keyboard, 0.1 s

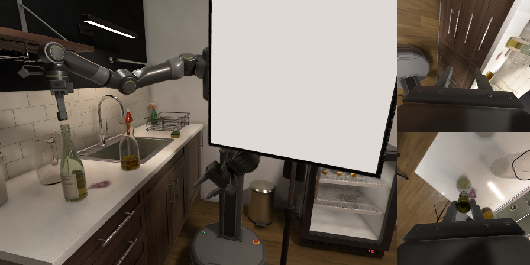R -490 116 741, 0 100 1, -58 -1 81, 32. L 13 388 686, -65 69 32, -73 -68 0, 55. Camera 1359, 0 24 97, 100 1 0

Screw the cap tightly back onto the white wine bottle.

R> x32
